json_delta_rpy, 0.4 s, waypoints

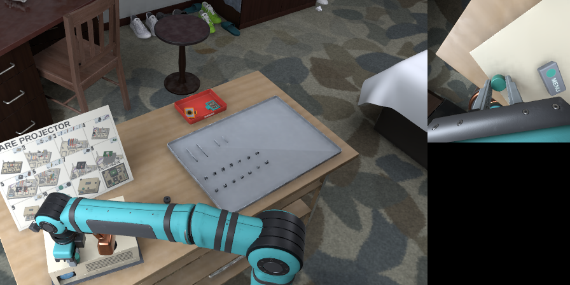R 600 204 116, 0 0 -100, 59 -81 0, 28. Camera -11 498 1216, 35 -60 -72, -83 -55 6

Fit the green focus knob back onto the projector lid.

{"arm": {"position": {"x": -0.2, "y": -0.2, "z": -10.7}, "grip": 0.15}}
